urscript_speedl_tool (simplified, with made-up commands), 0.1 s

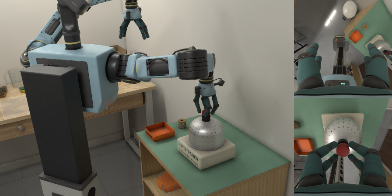R 216 591 1205, 1 100 0, 44 0 -90, 25, tips 18 -21 131, 19 21 131, -19 21 131, -19 -21 131. L -86 318 1545, 0 100 0, 91 0 -42, 112, tips 19 66 131, 19 -66 131, -19 -66 131, -19 66 131. Base. Camera 813, -3 39 92, 100 6 0

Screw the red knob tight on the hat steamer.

right: speedl(in_tool([0.000, 0.004, -0.001, -0.08, -0.01, -2.00]), a=5)
right: rq_move(197)
right: set_thumb([0.000, 0.000, 0.000])
right: set_index([0.000, 0.000, 0.000])
right: set_middle([0.000, 0.000, 0.000])
right: set_ring([0.000, 0.000, 0.000])
left: speedl(in_tool([0.000, 0.000, 0.000, 0.00, 0.00, 0.00]), a=5)
left: rq_move(0)
left: set_thumb([0.000, 0.000, 0.000])
left: set_index([0.000, 0.000, 0.000])
left: set_middle([0.000, 0.000, 0.000])
left: set_ring([0.000, 0.000, 0.000])
set_base([0.000, 0.000, 0.00])
